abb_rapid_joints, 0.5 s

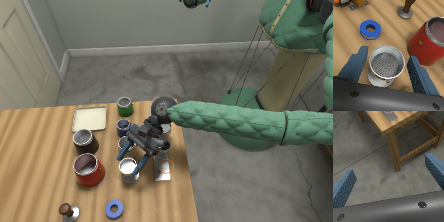R joints 47 30 -33 138 -116 87 14, 592 -5 278, 37 70 -61, 89 -45 3, 110. L joints 73 62 -80 87 -152 64 78, 952 635 89, 65 50 -58, 61 -79 -1, 63. Torso joints 622. Camera 903 950 757, -13 -60 -79, -98 18 3
T_ROB_R: MoveAbsJ [47.5,30.1,-33.0,137.7,-115.5,86.9,13.9], vmax, fine, tool0;
T_ROB_R: g_MoveTo 110.0;
T_ROB_L: MoveAbsJ [73.0,62.2,-80.4,87.5,-151.7,64.3,78.4], vmax, fine, tool0;
T_ROB_L: g_MoveTo 62.8;
Set_torso [621.6];

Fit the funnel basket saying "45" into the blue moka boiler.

T_ROB_R: MoveAbsJ [47.3,30.1,-33.0,137.7,-115.6,86.8,13.8], vmax, fine, tool0;
T_ROB_L: MoveAbsJ [74.9,62.5,-80.2,90.2,-151.0,71.6,81.4], vmax, fine, tool0;
Set_torso [622.9];
